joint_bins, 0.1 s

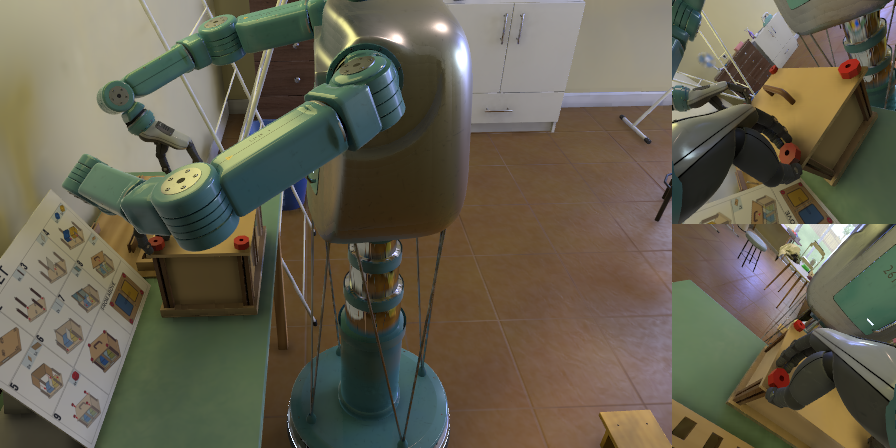R joints 81 14 -95 55 110 -103 -136, 452 -137 930, -1 0 -100, -100 4 1, 34, tips 15 23 124, 24 73 125, 7 72 125. L joints 75 38 -87 84 111 -65 -74, 451 135 931, 0 0 -100, 31 95 0, 34, tips 16 -23 124, 24 -72 125, 7 -72 125. Torso joints 369. Base. Camera 123 1048 1597, -3 -82 -57, -100 4 -1

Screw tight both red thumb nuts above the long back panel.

128 128 128 129 128 128 128 95 128 128 128 128 128 128 128 128 128 128 128 128 128 128 128 128 86 128 128 128 128 128 128 128 128 128 128 128 128 128
